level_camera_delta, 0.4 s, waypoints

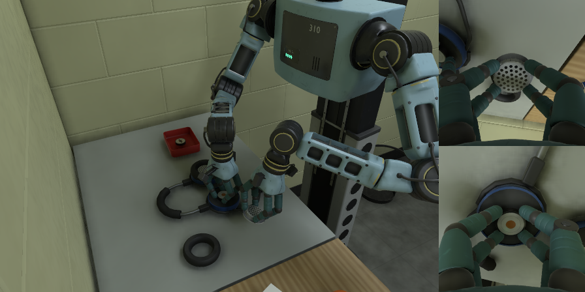R -10 664 730, 0 100 0, -77 0 64, 19, tips 19 -19 130, 19 17 131, -19 16 131, -19 -19 130. L 75 619 613, -29 95 -8, 55 10 -83, 28, tips 19 22 130, 19 -22 130, -19 -22 130, -19 23 130. Base. Camera 705, -2 56 83, 100 3 0

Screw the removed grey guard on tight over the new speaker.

R500499500500500500498t500500500m500500500r500500500 L500500500500500500485t499486496i506525489m506525490r506474489 B500500500
